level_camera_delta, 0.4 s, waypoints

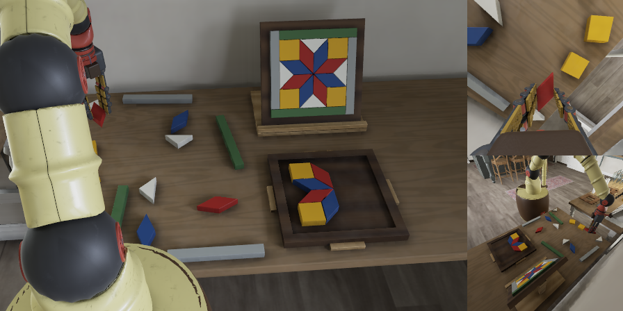R -385 790 1006, 0 100 0, -71 0 -71, 38. Base. Camera 870, 0 70 72, 100 0 0

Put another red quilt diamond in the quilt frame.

R646495433500498499494 B500500500
